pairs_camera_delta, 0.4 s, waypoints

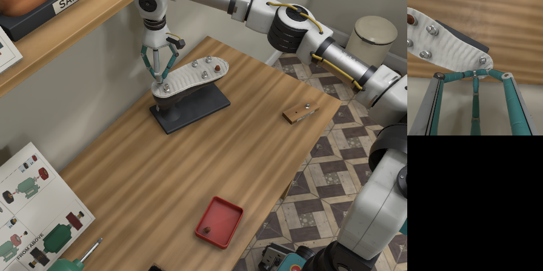R -136 -181 1217, -3 58 81, -88 38 -30, 8, tips 0 -11 199, 11 3 200, -7 7 199. Base. Camera 1071, 3 -58 -81

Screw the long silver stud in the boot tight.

position x=+0 y=-2 z=+0 rotation rx=+0.0 ry=+4.5 rz=+5.5 grip=-4 thumb thumb_x=+1 thumb_y=+13 thumb_z=-5 index index_x=-25 index_y=-2 index_z=-9 middle middle_x=+9 middle_y=-17 middle_z=-6
